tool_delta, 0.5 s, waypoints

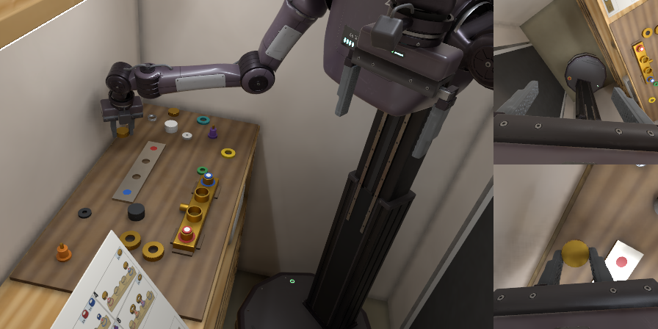R -296 732 1061, -10 97 22, 92 0 40, 38. L 210 277 470, 0 100 0, -70 0 71, 110. Base. Camera 809, 7 61 79, 99 -11 0

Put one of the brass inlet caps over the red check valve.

R334530436504500481489 L500499500500500500500 B500500500
